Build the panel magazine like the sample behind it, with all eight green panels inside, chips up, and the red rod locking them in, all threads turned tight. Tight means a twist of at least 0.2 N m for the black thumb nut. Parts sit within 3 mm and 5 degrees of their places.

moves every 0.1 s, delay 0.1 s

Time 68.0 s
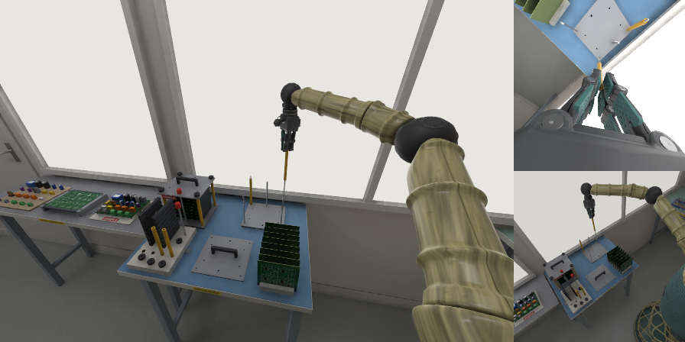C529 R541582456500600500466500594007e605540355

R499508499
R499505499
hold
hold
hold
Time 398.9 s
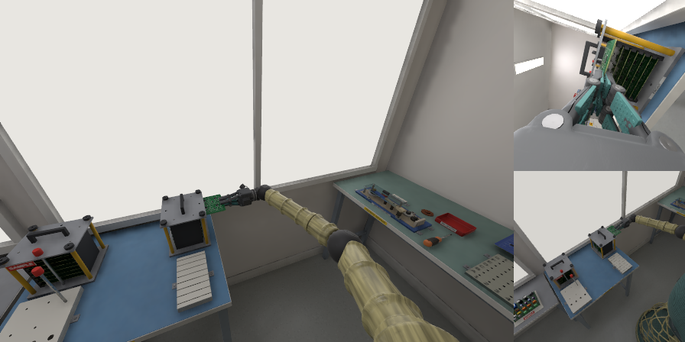C529 R461649440406499465499600501001e580637359

hold
R500499500
hold
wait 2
R492500496e495507497
R482500493e490512495
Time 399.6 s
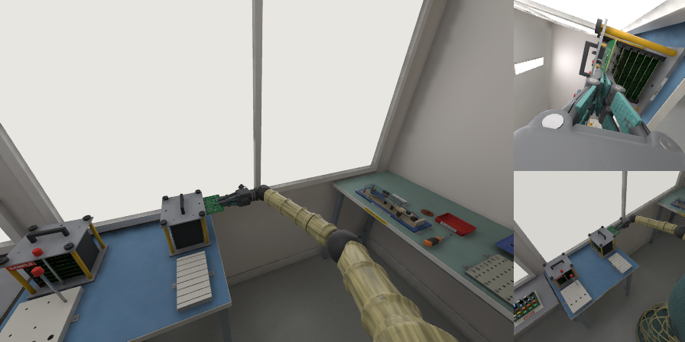C529 R460648440406499465499600501001e579637359

R472500489e486511497
R468500488
R472499489
R480499492
R491500497
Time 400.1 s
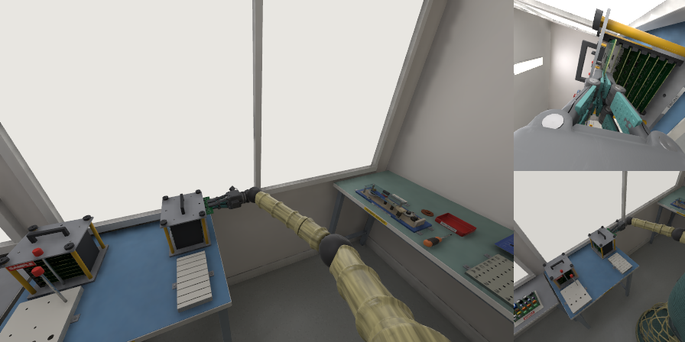C529 R447649435406499465499600501001e572641358

R497500499500500500510
R500500500500500500503
hold
hold
R503500500
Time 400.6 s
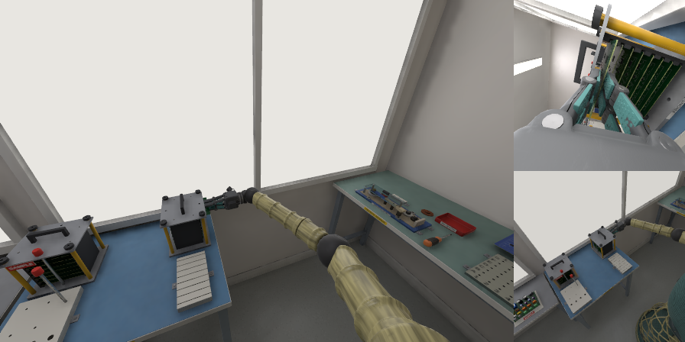C529 R445649434406499465499600501008e571641358

R518500506
R532500512
R527504511
R509508503
R488507495500500500500
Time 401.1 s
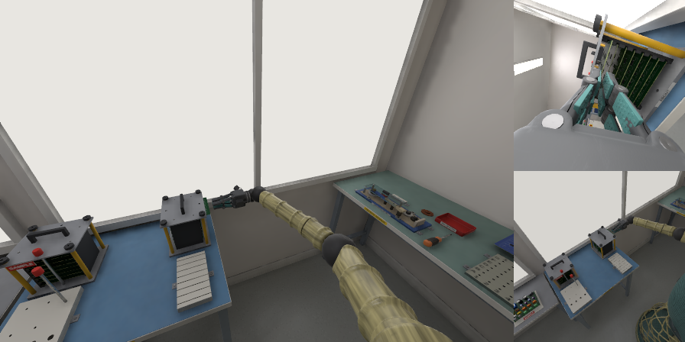C529 R454649438406499466499600501008e575641358

R476502491
R471500489
R472500489
R475500490
R479500491
